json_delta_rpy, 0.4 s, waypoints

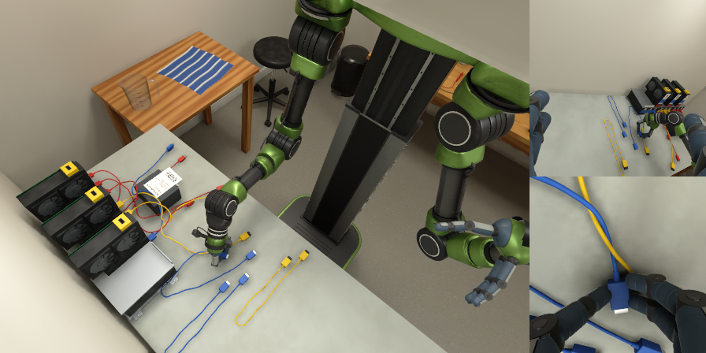R 561 -137 879, -3 6 -100, -90 -43 0, 13, tips 0 -14 144, 12 16 145, -12 16 146. L 367 352 1346, 81 -50 -29, -40 -85 34, 126, tips 0 75 145, 12 -74 147, -12 -74 147. Base. Camera 805 162 1934, -46 -31 -83, -65 76 7

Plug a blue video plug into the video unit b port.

{"right": {"position": {"x": -0.7, "y": 0.7, "z": 25.7}, "rotation": {"roll": 0.3, "pitch": 0.0, "yaw": 0.0}, "grip": 0.00, "thumb": {"thumb_x": 0.0, "thumb_y": 32.0, "thumb_z": -20.0}, "index": {"index_x": 0.0, "index_y": -26.5, "index_z": -12.0}, "middle": {"middle_x": 0.0, "middle_y": -28.0, "middle_z": -14.0}}, "left": {"position": {"x": 0.4, "y": 0.0, "z": 0.0}}}
